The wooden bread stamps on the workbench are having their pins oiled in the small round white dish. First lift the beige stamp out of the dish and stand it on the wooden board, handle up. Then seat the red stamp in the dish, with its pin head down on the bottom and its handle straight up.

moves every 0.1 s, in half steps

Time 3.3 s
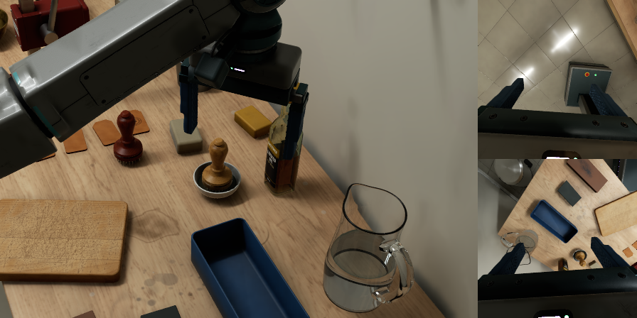C542 R505635407500600500406500533110e429615373 L222679549500600500595500467110e176565498

R496496497500500500494 L496498497
R495502507500498500500
R493510523498494500489
R492526547494488501500 L498498500
R488544573490480503491
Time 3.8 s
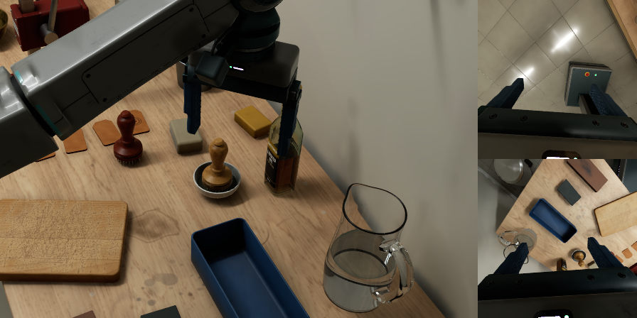C542 R505636410500600499405500530099e429615374 L222679549500600500595500467110e176565497

R486560593485474504500
R484570607483466504495
R483576611481462504500 L496500499
R481576610482458502494
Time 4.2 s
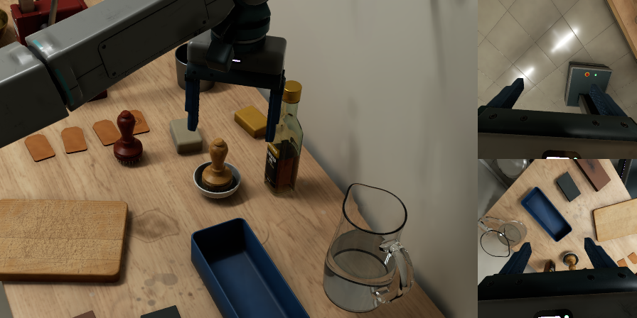C542 R503645423498600491401500517088e430609381 L222679549500600500595500467110e177565498

R482578609480456501500
R484576607480456499495
R486576607478456497500 L498498498
R486576607478456497494
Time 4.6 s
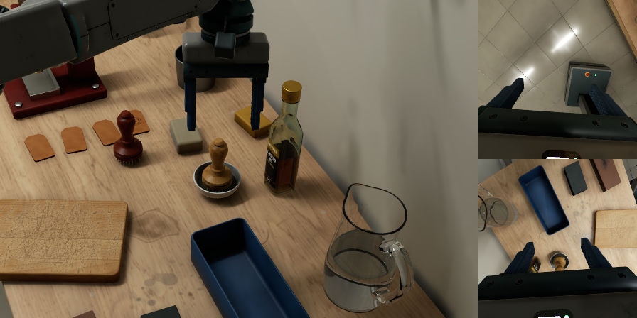C542 R501658440501598479400500493077e430602397 L222679549500600500595500467110e176565497

R486578605478454495500
R486580605479454493495
R488582607481456491500
R488582607481458491500
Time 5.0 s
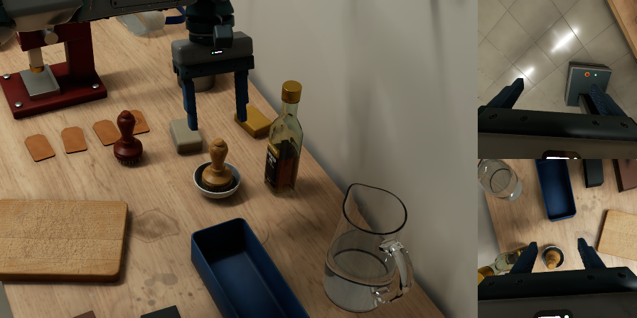C542 R499673460512594467406500466066e429598417 L222679549500600500595500467110e177565497

R488584605483460492500
R489586601485464492500
R491580584489470492500
R494568560493478495500
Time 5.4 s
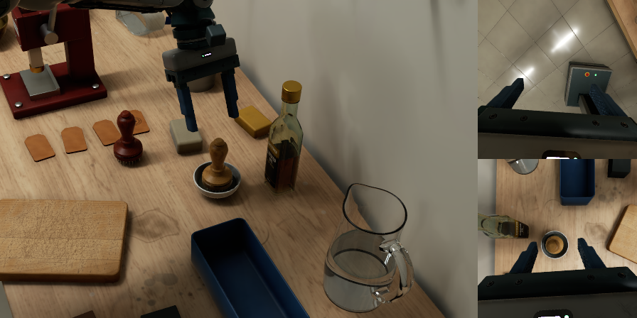C542 R498687476523590462415500447066e426601438 L222680549500600500595500467110e177565497

R497546534
R498524514498494498500
hold
hold
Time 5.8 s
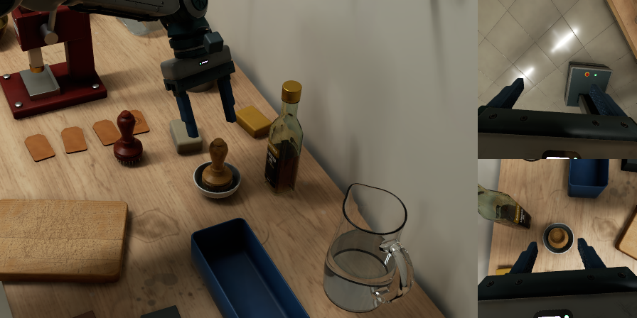C542 R498693481527588462418500443066e425604444 L222679549500600500595500467110e176565497

hold
R498496500
R498500498
R503512492
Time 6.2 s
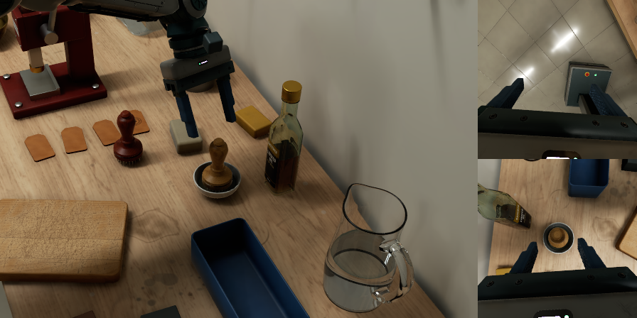C542 R498693481527588462418500443066e425604445 L222679549500600500595500467110e176565497

R508528483
R516548474
R518562468
R518560470
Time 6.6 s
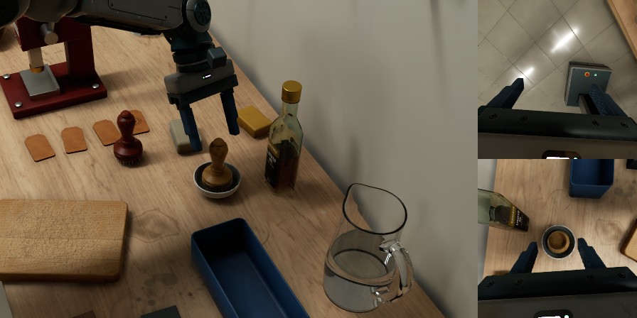C542 R500700478527588461418500443066e427608444 L222679549500600500595500467110e176565497

R513548478
R508526487
R501510492
hold
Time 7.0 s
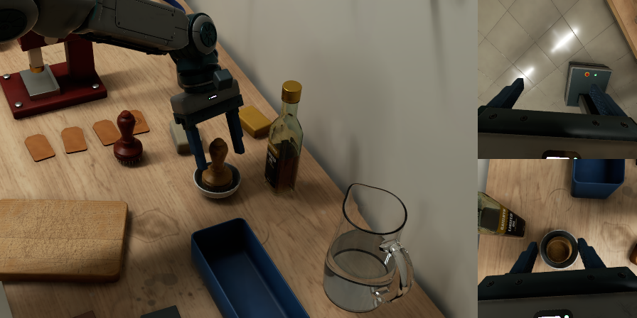C542 R502706475527588462418500443066e428612445 L222679549500600500595500467110e176565497

R496498497500500500460
R498496498500500500460
R498496498500500500460
hold
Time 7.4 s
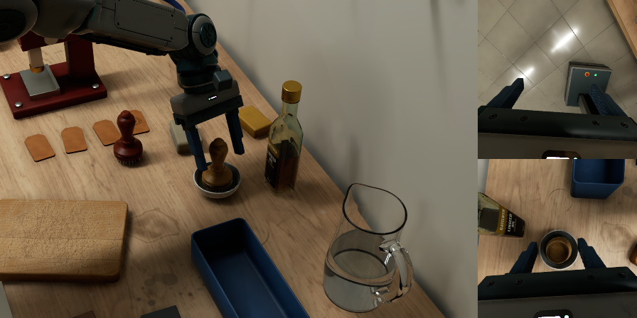C542 R502706475527588462418500443058e428612444 L222679549500600500595500467110e176565497

R496496497500500500460
R496496497500500500463
hold
hold
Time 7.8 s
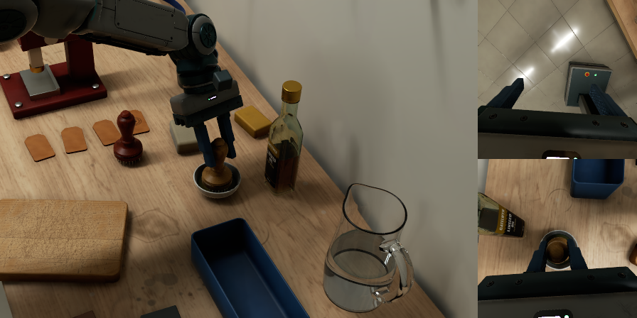C542 R502706475527588461418500443031e428612444 L222679549500600500595500467110e176565497

R498492500
R498478500
R493458495
R470438482502504500500
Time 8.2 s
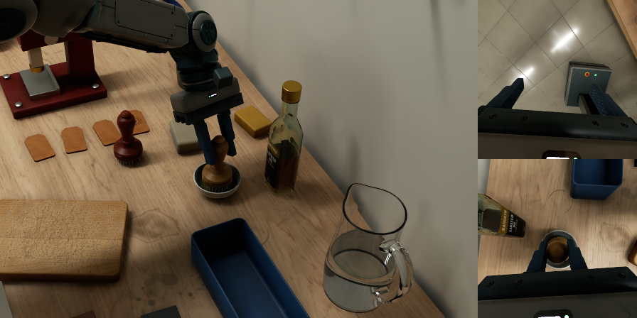C542 R502704475526588461418500443031e428611444 L222679549500600500595500467110e176565497

R444426464502510498500
R412432446500518500500
R390444435500524500500
R372462429500528500500
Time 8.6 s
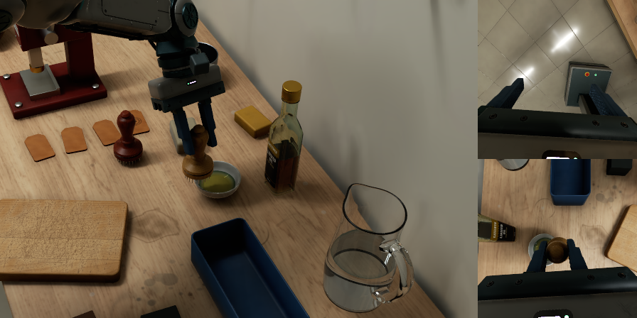C542 R493695470525589461415501448031e428600428 L222679549500600500595500467110e176565497

R367476426500530500500
R363488425500530502500
R362496427498530502500
R364506429498528502500
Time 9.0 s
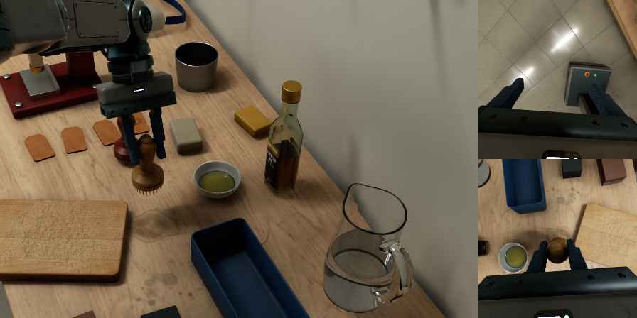C542 R470692457517589457407501464031e431601405 L222679549500600500595500467110e176565497

R374512435498524500500
R396520448500518500500
R426524464500514500500
R456518480
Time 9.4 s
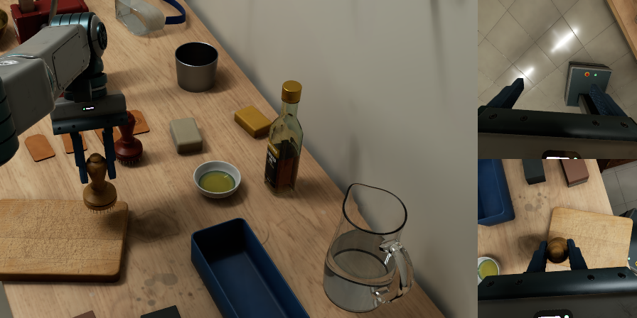C542 R453694448513589456403501474031e434618387 L222679549500600500595500467110e177565497

hold
hold
R494498497
hold
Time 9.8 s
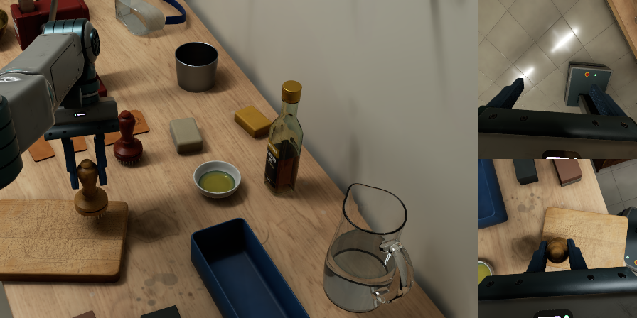C542 R451696448511589455403500476031e434620386 L222680549500600500595500467110e177565498

hold
hold
R499496496
R497494494
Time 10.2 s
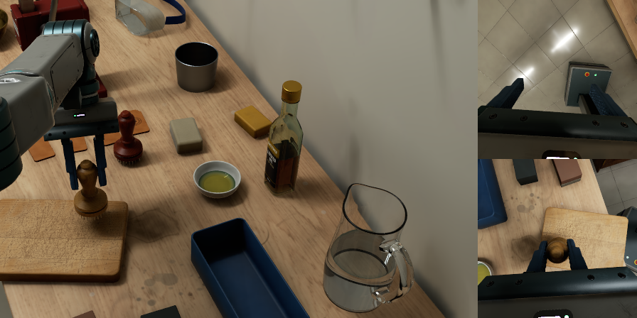C542 R450696447511589455403500476031e434621386 L222679549500600500594500467110e177565497

hold
hold
R497496496
hold
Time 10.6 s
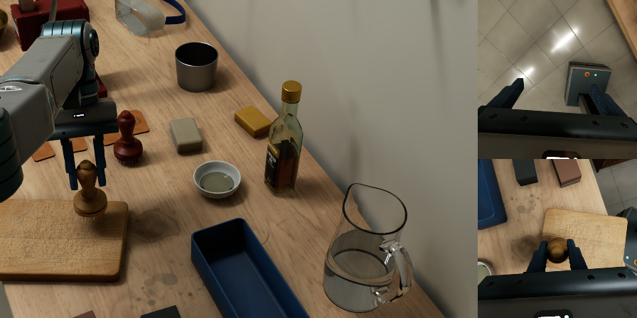C542 R450696447511589455403500476031e435623384 L222679549500600500595500467110e177565497

hold
R496510497500500498500
R494524497501500496500
R497534496
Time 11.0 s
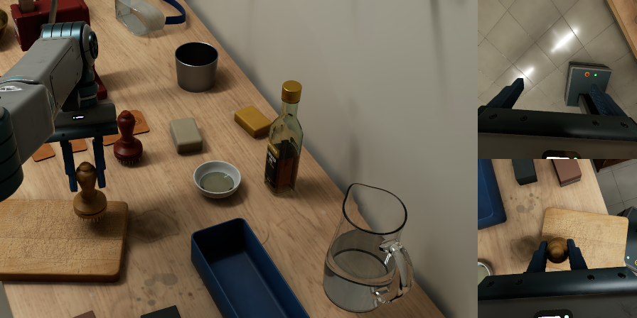C542 R450697447512588455403501476031e435623385 L222679549500600500595500467110e177565498

R497534496
R498526498
R496516497500500500519
hold
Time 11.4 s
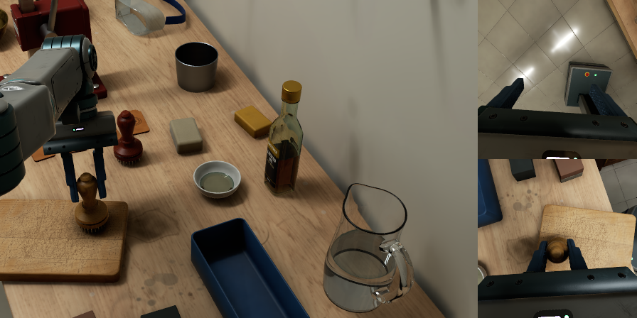C542 R450702447513588455403502476031e435622387 L222679549500600500595500467110e177565497

R496502497
hold
hold
hold
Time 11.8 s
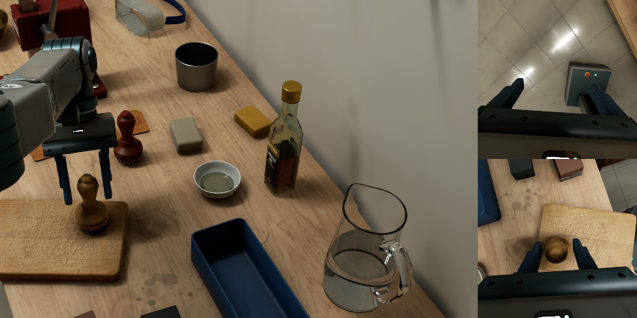C542 R450703447513588455403502476050e435622387 L222679549500600500595500467110e177565497

R498494500500500500516
R495480505
R494464515
R495440538504496501500
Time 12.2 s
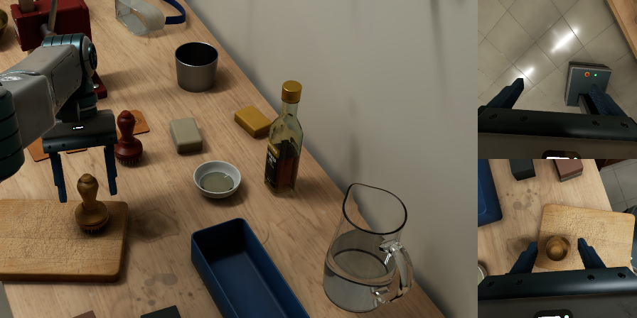C542 R450701448513588455403502476066e434618389 L222679549500600500595500467110e177565497

R498424562508492501500
R508426588518484504500
R516440607525476509500
R523460616531470512500
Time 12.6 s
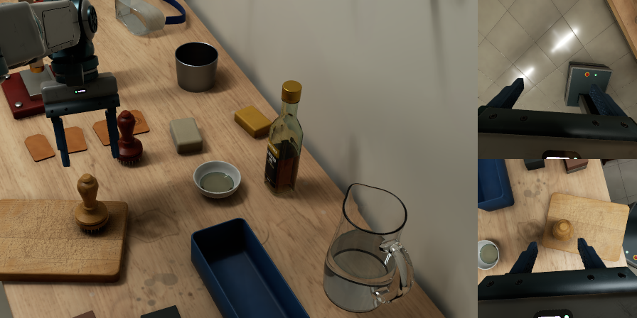C542 R451691460513592462405501470066e430600400 L222680549500600500595500467110e177565498

R527474617532468514500
R527488615534468517500
R525496614534468519500
R523508616534468519500 L498498498
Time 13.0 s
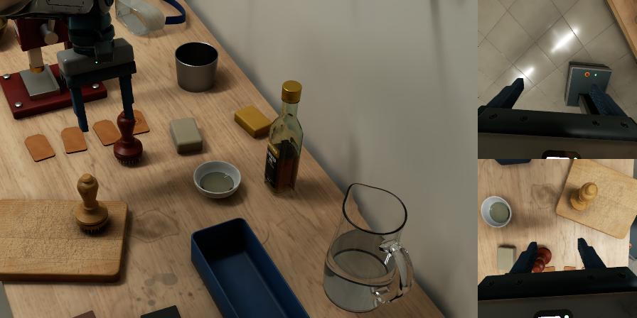C542 R455688478510598480411500454066e425590413 L222679549500600500595500467110e177565497

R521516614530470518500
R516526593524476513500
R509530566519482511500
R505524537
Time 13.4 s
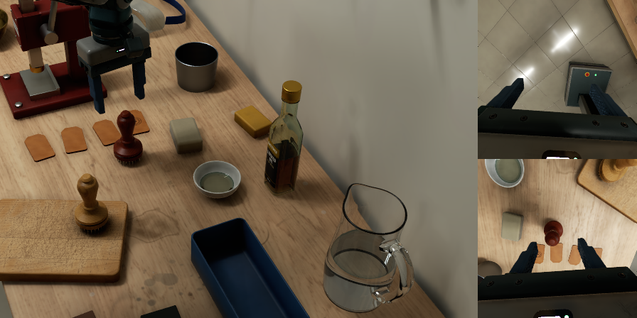C542 R458691493504600494418499442066e423589427 L222680549500600500595500467110e176565497

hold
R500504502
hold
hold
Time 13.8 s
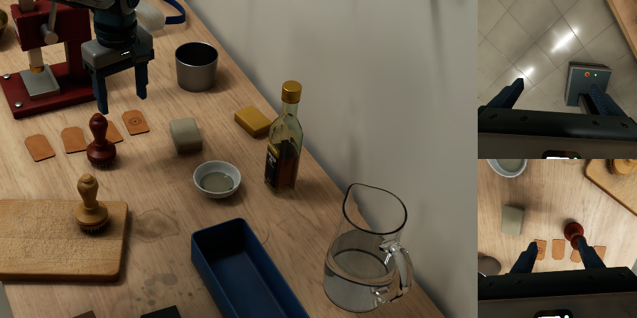C542 R458694496502600498420500440066e423590429 L222679549500600500595500467110e176565497

hold
hold
R483498494
R465500489
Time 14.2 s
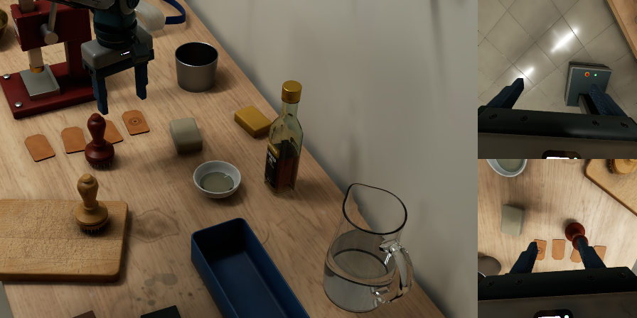C542 R458694496502600498420500440066e423590429 L222680549500600500595500467110e176565497

R440512482
R426530478
R438556482
R461574487
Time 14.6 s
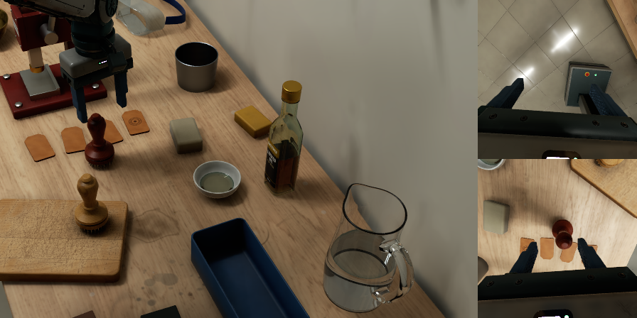C542 R448698494502600498420500440066e423589426 L222679549500600500595500467110e176565497

R483574494
R494560497
R498536498
hold
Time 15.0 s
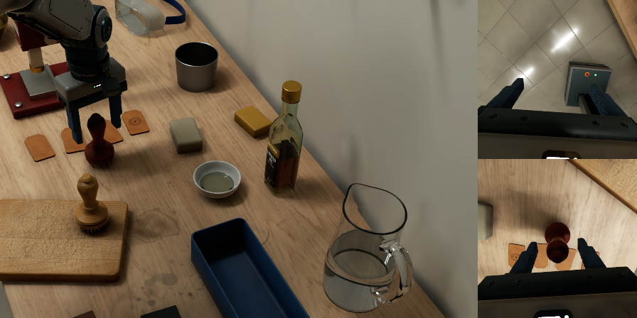C542 R446708493502600497420500440066e424593430 L222680549500600500595500467110e176565497

hold
R497498496500500500460
R498498498500500500460
R498498500500500500460
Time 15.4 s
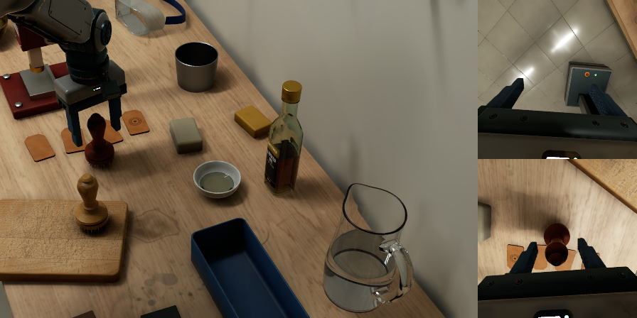C542 R446710493502600498420500440066e425594430 L222679549500600500595500467110e176565497

hold
hold
R498496498500500500460
R498496498500500500465
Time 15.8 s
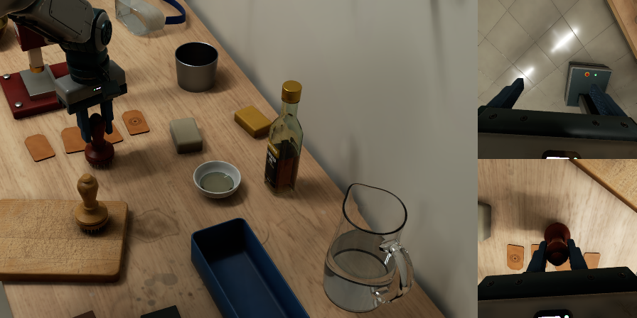C542 R446710493502600498420500440032e424594430 L222680549500600500595500467110e176565497

hold
R498494498
R498480498
R504460497
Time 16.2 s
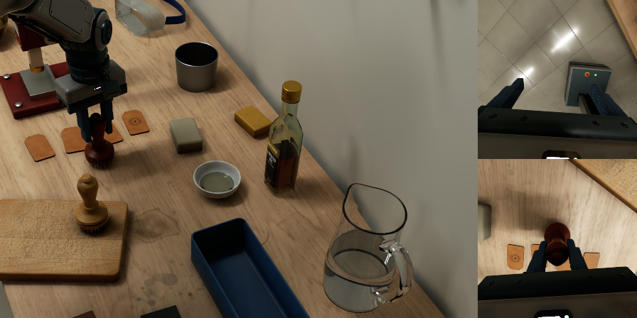C542 R446710493501600498420500440031e424593430 L222679549500600500595500467110e176565497

R528440490502498500500
R557426479502496500500
R589430469500494500500
R612442462500492500500
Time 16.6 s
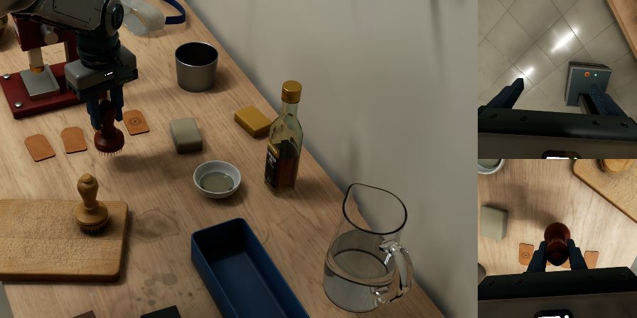C542 R451701492501600498421500439031e426593422 L222680549500600500595500467110e176565497

R628460461500492500500
R635472459500492500500
R637482458500492498500
R637488456498492498500
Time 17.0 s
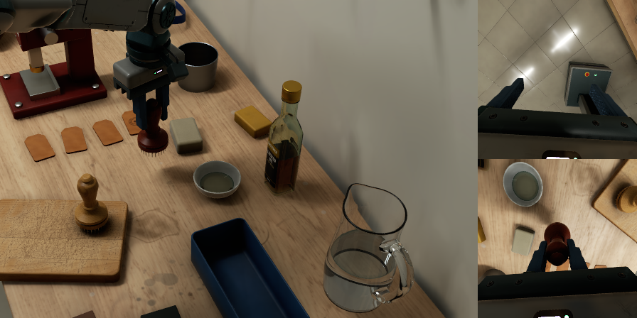C542 R475694485501600499424499435031e429598419 L222679549500600500595500467110e176565497

R635496457498492498500
R626504460500492498500
R601514469500494498500
R574518478
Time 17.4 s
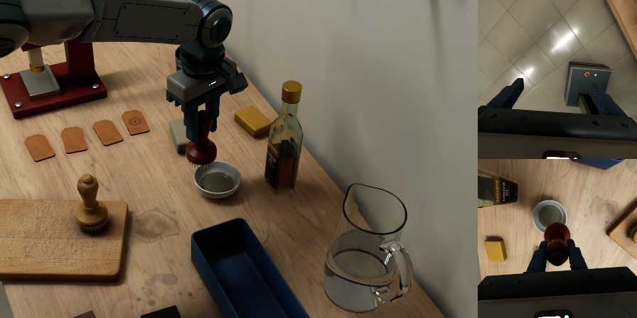C542 R495695479501600498427499432031e431605424 L222679549500600500595500467110e176565497

R542514487
hold
hold
hold
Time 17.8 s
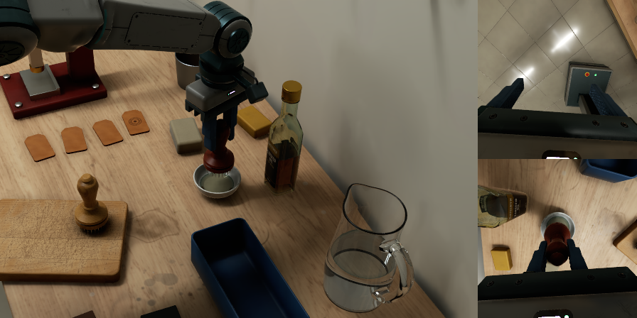C542 R501698477501600498427500431031e432609428 L222679549500600500595500467110e176565497

R496496497
hold
hold
hold
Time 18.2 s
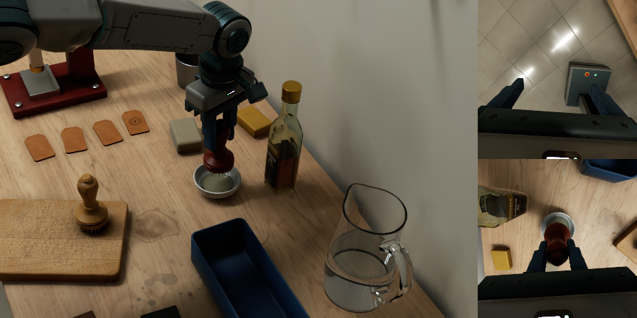C542 R501698477501600498427500431031e432609428 L222679549500600500595500467110e176565497

R496496499
hold
hold
R494506497
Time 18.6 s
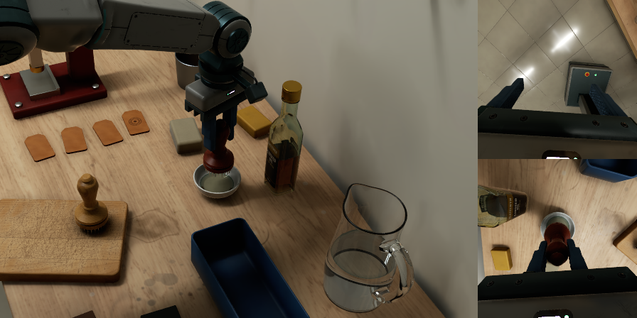C542 R501698477501600498427500431031e432609428 L222679549500600500595500467110e176565497

R494520497
R494536497
R496544497
R498540498
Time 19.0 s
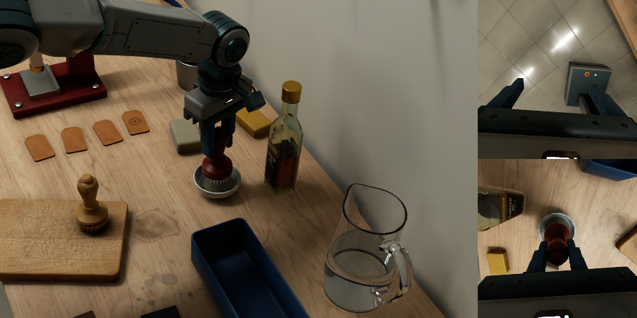C542 R500702477501600498427500431031e432611429 L222679549500600500595500467110e176565497

R498532500
R498520500
R496512497500500500519
R496506497
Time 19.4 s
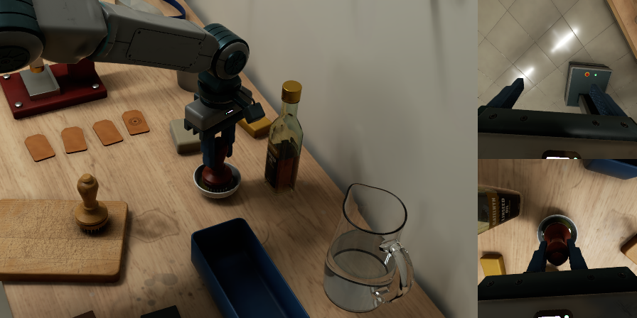C542 R500708477501600498427500431031e433613431 L222679549500600500595500467110e176565497

hold
hold
R498494500500500500538
R496482499
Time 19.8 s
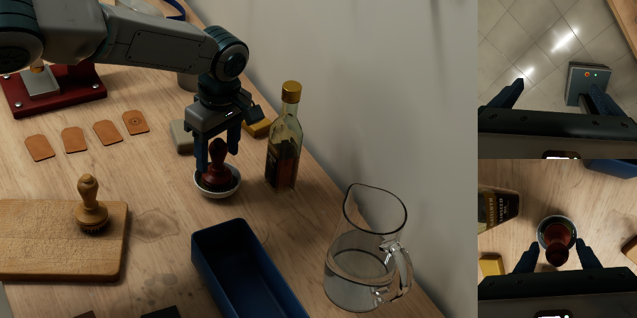C542 R500708477501600498427500431071e433614431 L222679549500600500595500467110e176565497

R496462499500500500539
R496434499
R496408499
R494390499
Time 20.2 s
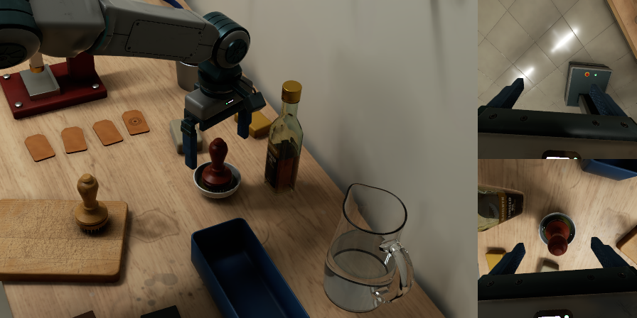C542 R500702477501600498427499431110e432610428 L222679549500600500595500467110e176565497

R494386499
R494400499
R496424499
R496452499
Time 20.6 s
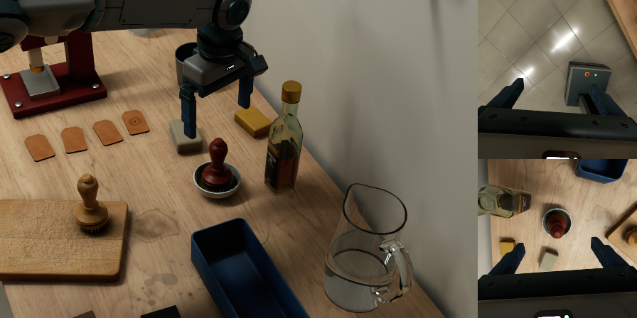C542 R500684478501600498427500431110e430604425 L222679549500600500595500467110e176565497

R498476498
R498490498
hold
hold
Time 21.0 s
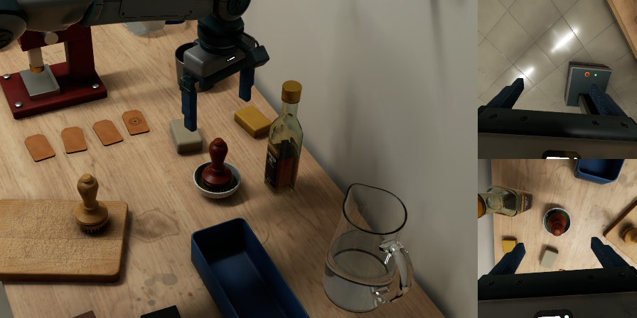C542 R500682478501600498427499431110e430603425 L222679549500600500595500467110e176565497

hold
hold
hold
hold
